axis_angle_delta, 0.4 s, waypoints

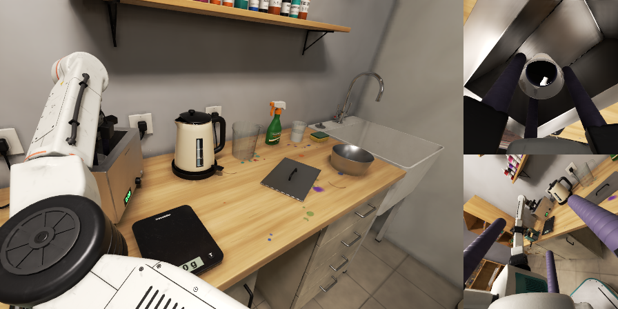R 395 -76 367, 33 94 -7, 94 -33 -6, 116. L 458 861 141, 5 17 -98, 97 -24 1, 70. Camera 14 412 490, 87 13 -48, 19 -98 9

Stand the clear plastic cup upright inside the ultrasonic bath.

right position: 0.0 -0.1 0.0; rotation: 0.86 -0.50 -0.10 0.1
left position: -0.1 -0.1 -1.4; rotation: -0.06 0.20 -0.98 0.6; gripper: 6.1
